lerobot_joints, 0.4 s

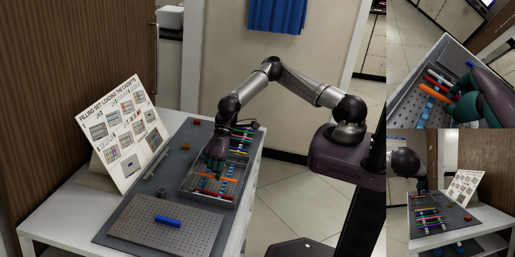R joints 20 81 84 103 -65 42 -25, 398 357 924, -2 11 -99, -15 98 11, 0, tips 15 38 124, 16 59 125, 7 45 63, -10 42 56, -22 41 51. Torso joints 692. Base. Camera 58 1297 1646, 38 -79 -48, -89 -45 5
{"j1.pos": 20.2, "j2.pos": 80.6, "j3.pos": 84.5, "j4.pos": 103.3, "j5.pos": -65.2, "j6.pos": 41.7, "j7.pos": -24.7, "grip.pos": 0, "thumb_x.pos": 14.7, "thumb_y.pos": 38.3, "thumb_z.pos": 124.0, "index_x.pos": 15.8, "index_y.pos": 58.6, "index_z.pos": 125.0, "middle_x.pos": 6.6, "middle_y.pos": 45.2, "middle_z.pos": 62.9, "ring_x.pos": -9.9, "ring_y.pos": 42.1, "ring_z.pos": 56.3, "little_x.pos": -21.6, "little_y.pos": 41.2, "little_z.pos": 51.1, "t1.pos": 691.5, "forward.pos": 0.0, "left.pos": 0.0, "turn_left.pos": 0.0}

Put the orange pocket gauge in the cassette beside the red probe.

{"j1.pos": 14.8, "j2.pos": 79.8, "j3.pos": 81.9, "j4.pos": 100.9, "j5.pos": -67.3, "j6.pos": 39.4, "j7.pos": -21.5, "grip.pos": 0, "thumb_x.pos": 15.9, "thumb_y.pos": 49.0, "thumb_z.pos": 120.3, "index_x.pos": 17.4, "index_y.pos": 48.0, "index_z.pos": 121.3, "middle_x.pos": 6.6, "middle_y.pos": 45.4, "middle_z.pos": 63.0, "ring_x.pos": -10.4, "ring_y.pos": 41.6, "ring_z.pos": 56.8, "little_x.pos": -21.2, "little_y.pos": 41.3, "little_z.pos": 51.1, "t1.pos": 692.1, "forward.pos": 0.0, "left.pos": 0.1, "turn_left.pos": 0.0}
